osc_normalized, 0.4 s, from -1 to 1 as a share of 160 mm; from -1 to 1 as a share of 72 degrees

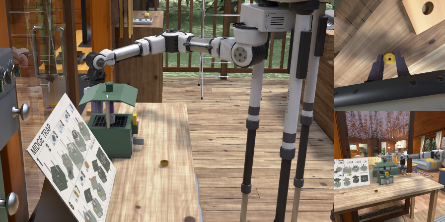R 808 -179 837, 1 0 -100, -70 -71 0, 25. Base. Camera 1023 1637 1504, -25 -91 -34, -96 27 1

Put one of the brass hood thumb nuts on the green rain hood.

[-0.016, 0.072, 0.556, 0.001, -0.001, 0.056, 1.00, 0.000, 0.000, 0.000]
